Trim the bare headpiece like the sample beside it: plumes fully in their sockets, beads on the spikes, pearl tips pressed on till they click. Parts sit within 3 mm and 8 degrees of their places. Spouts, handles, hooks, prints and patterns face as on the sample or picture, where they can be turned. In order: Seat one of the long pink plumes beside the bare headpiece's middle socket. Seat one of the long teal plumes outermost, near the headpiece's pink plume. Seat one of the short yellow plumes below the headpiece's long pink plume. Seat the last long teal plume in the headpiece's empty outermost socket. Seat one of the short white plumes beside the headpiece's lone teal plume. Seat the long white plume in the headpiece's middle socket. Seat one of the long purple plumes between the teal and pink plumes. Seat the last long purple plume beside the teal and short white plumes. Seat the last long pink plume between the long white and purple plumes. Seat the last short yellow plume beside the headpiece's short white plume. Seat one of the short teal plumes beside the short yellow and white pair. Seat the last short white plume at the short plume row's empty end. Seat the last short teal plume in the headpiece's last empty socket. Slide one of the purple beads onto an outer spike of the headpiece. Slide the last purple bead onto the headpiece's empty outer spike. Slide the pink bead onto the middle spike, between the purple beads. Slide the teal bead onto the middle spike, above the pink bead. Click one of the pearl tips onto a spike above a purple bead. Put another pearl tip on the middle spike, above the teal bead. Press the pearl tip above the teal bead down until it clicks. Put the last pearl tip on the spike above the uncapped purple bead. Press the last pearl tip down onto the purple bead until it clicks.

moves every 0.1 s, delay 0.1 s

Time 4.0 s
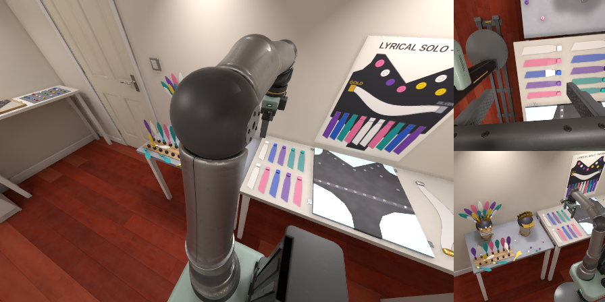C543 R538581372500600500540500592110e498522291 E434543

hold
B501500497
B502500490
B504500480
B507500470
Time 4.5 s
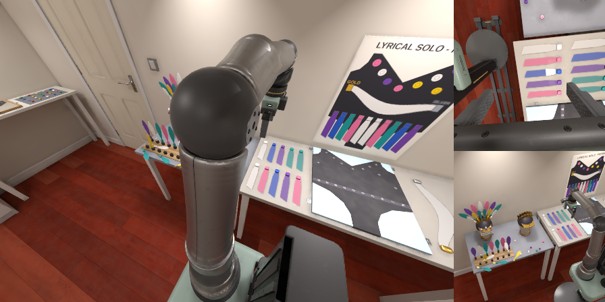C543 R538581372500600500540500592110e498522291 E434543

B510500460
B512501452
B513502444
B515502437
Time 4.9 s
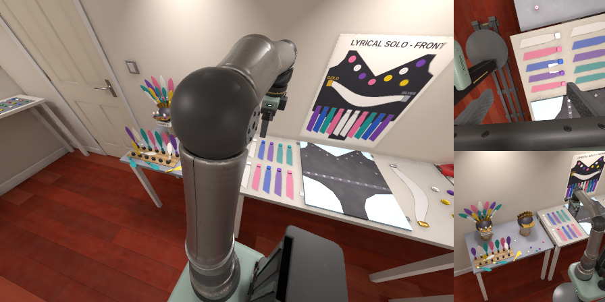C543 R538581372500600500540500592110e498522291 E434543

B516502431
B517504427
B518506424
B519506422
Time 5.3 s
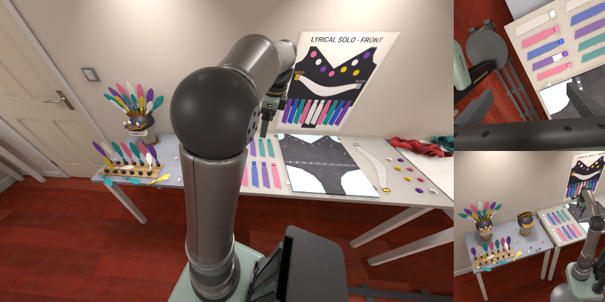C543 R538581372500600500540500592110e498522291 E434543

B519507422
B518509423
B516510424
B515510427
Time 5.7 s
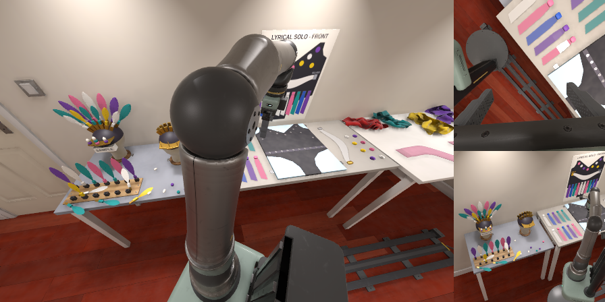C543 R538581372500600500540500592110e498522291 E434543

B514510432
B512510438
B510509444
B508508452
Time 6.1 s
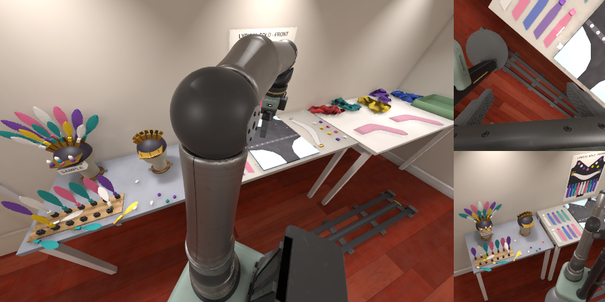C543 R538581372500600500540500592110e498522291 E434543

B506506461
B504505470
B502504480
B502502490
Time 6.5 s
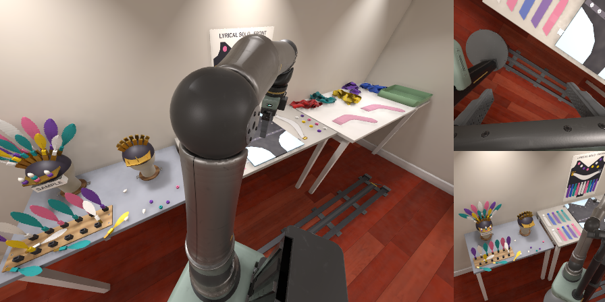C543 R538581372500600500540500592110e498522291 E434543

hold
hold
hold
hold
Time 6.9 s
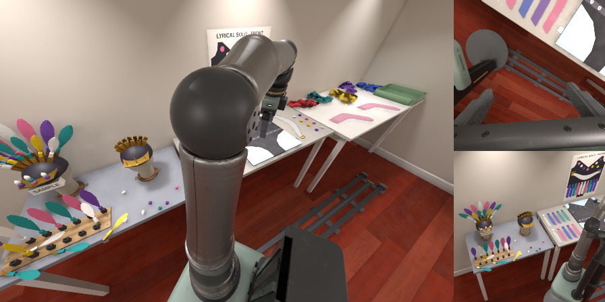C543 R538581372500600500540500592110e498522291 E434543

E503500
E521498
E551496
E583493
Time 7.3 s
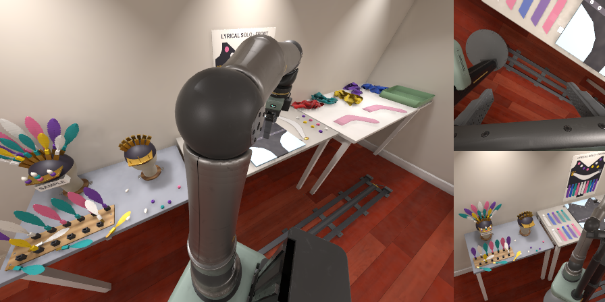C543 R549582368500600500547500588110e502522291 E439543

E606492
E613491
E602492
E573494
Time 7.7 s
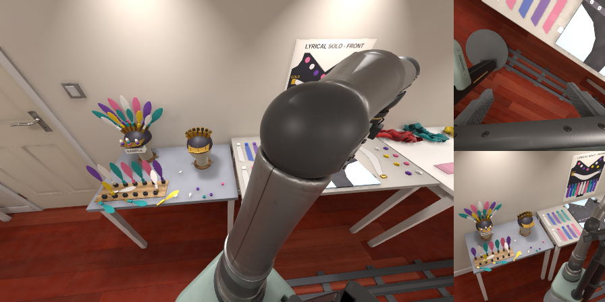C541 R605582332500600500581500558110e529522284 E465541

hold
hold
hold
hold
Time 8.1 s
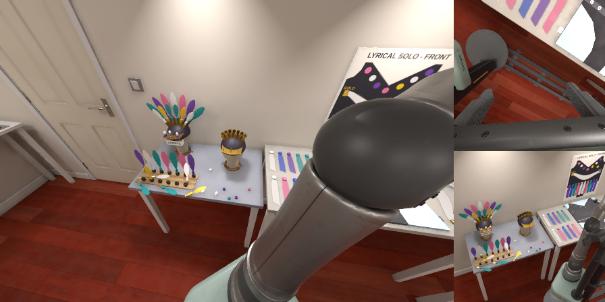C540 R618582317500600500589500546110e536523279 E473540

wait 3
R500498500
R500493500e500493500
R500486500e500484500
R500480500e500479500
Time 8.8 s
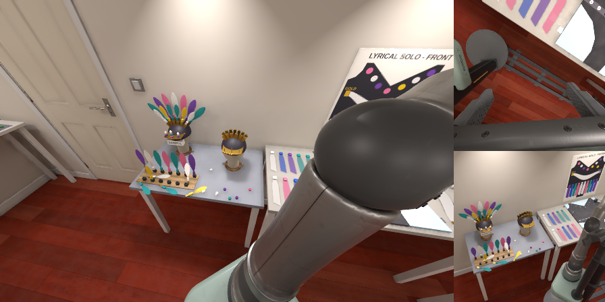C540 R619582317500600500589500546110e536521279 E473540

R500475500e500479500
R500475500e500480500
R500477500e500480500
R500480500e500480500
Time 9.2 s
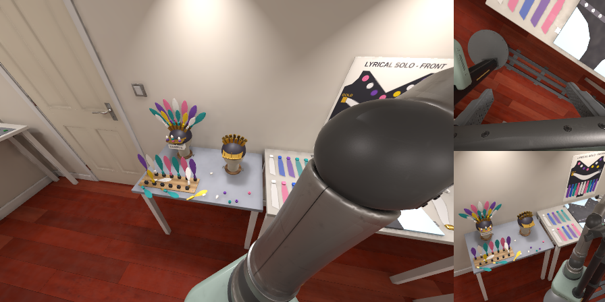C540 R619581317500600500589500546110e536523279 E473540

R500480500e500480500
R500481500e500480500
R500481500e500480500
R500481500e500480500
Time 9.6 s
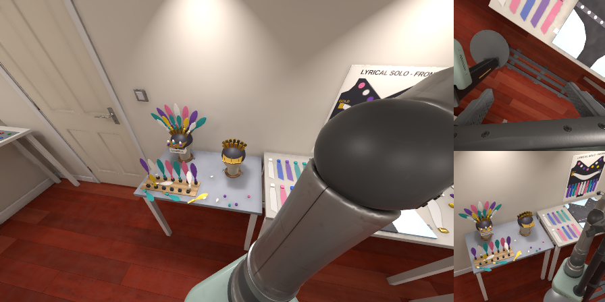C540 R619581317500600500589500546110e536523279 E473540

R500484500e500480500
R500490500e500483500
hold
hold
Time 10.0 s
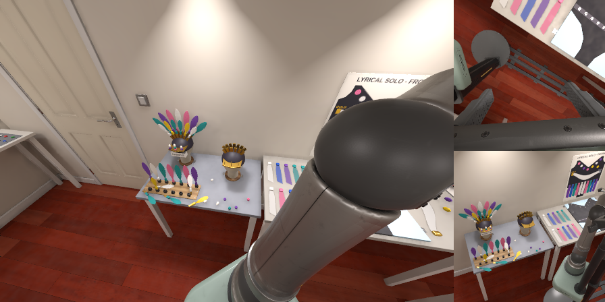C540 R619582317500600500589500546110e536523279 E473540

hold
hold
hold
R495498502500500500460
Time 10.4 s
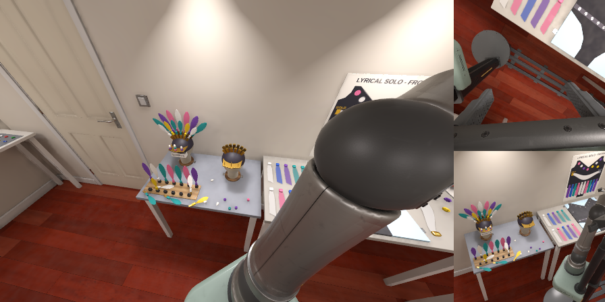C540 R619583317500600500589500546110e536523279 E473540

R488497505500499500460
R475499511500498500460
R464503517501497501464
R455507522501496501500
